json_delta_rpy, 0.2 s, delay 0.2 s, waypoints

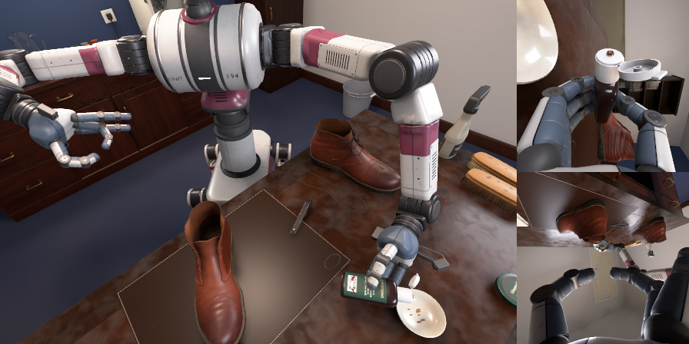R 508 -173 287, 14 82 -56, -97 22 7, 20, tips 0 -20 129, 23 103 129, 0 18 130, -23 103 129. L 687 415 73, 80 -58 -13, 0 -22 98, 23, tips 0 23 144, 23 -17 146, 0 -18 146, -23 -17 146. Camera 905 250 631, -69 -13 -71, -9 99 -9

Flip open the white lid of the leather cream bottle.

{"right": {"position": {"x": 0.1, "y": -0.1, "z": -0.2}, "rotation": {"roll": 0.0, "pitch": -0.2, "yaw": 0.7}, "thumb": {"thumb_x": 0.0, "thumb_y": -0.5, "thumb_z": -0.9}, "index": {"index_x": 0.0, "index_y": -0.1, "index_z": 0.1}, "middle": {"middle_x": 0.0, "middle_y": 0.1, "middle_z": -0.1}, "ring": {"ring_x": 0.0, "ring_y": -0.8, "ring_z": 0.4}}, "left": {"position": {"x": 2.6, "y": -2.4, "z": -4.4}, "rotation": {"roll": -16.7, "pitch": 12.4, "yaw": 1.0}, "grip": 0.06, "thumb": {"thumb_x": 0.0, "thumb_y": -34.9, "thumb_z": -18.9}, "index": {"index_x": 0.0, "index_y": 20.4, "index_z": -8.7}, "middle": {"middle_x": 0.0, "middle_y": 20.5, "middle_z": -8.8}, "ring": {"ring_x": 0.0, "ring_y": 19.7, "ring_z": -8.5}}}
